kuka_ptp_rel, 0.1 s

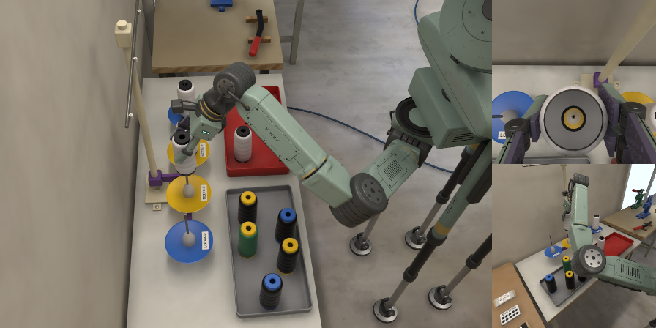R joints -48 109 63 88 90 93 -38, 830 -5 291, 51 -6 -86, -11 -99 0, 50. Torso joints 536. Camera 831 742 1249, -12 -57 -81, -98 18 2

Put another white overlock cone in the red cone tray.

PTP_REL {A1 -0.49, A2 1.26, A3 -1.32, A4 0.36, A5 -1.29, A6 1.21, A7 -0.63}
GRIP(40.5)
